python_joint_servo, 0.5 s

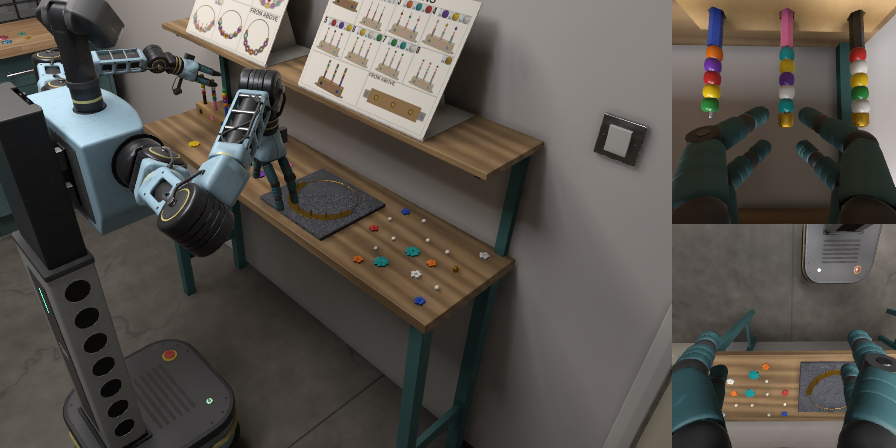R joints 64 110 -27 135 125 -108 -54, 251 -350 1071, 0 0 -100, 0 100 0, 112, tips 19 -66 131, 19 66 131, -19 66 131, -19 -66 131. L joints 83 82 -90 91 -111 25 113, 632 483 970, 87 0 -49, 0 100 0, 26, tips 18 21 131, 19 -21 131, -19 -20 131, -19 20 131. Torso joints 633. Base. Camera -330 -1190 1706, 55 60 -58, 74 -67 1
right.servo_j([1.110, 1.927, -0.474, 2.362, 2.182, -1.893, -0.943])
right.gripper.move(0.112)
right.move_thumb(0.019, -0.066, 0.131)
right.move_index(0.019, 0.066, 0.131)
right.move_middle(-0.019, 0.066, 0.131)
right.move_ring(-0.019, -0.066, 0.131)
left.servo_j([1.452, 1.431, -1.562, 1.594, -1.933, 0.433, 1.968])
left.gripper.move(0.026)
left.move_thumb(0.018, 0.021, 0.131)
left.move_index(0.019, -0.021, 0.131)
left.move_middle(-0.019, -0.020, 0.131)
left.move_ring(-0.019, 0.020, 0.131)
torso.move(0.633)
base.move(0.000, 0.000, 0.000)

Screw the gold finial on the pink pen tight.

right.servo_j([1.113, 1.930, -0.475, 2.363, 2.184, -1.892, -0.943])
left.servo_j([1.420, 1.216, -1.510, 1.677, -2.691, 1.100, 2.968])
left.gripper.move(0.017)
left.move_thumb(0.018, 0.016, 0.131)
left.move_index(0.019, -0.017, 0.131)
left.move_middle(-0.019, -0.016, 0.131)
left.move_ring(-0.019, 0.016, 0.131)
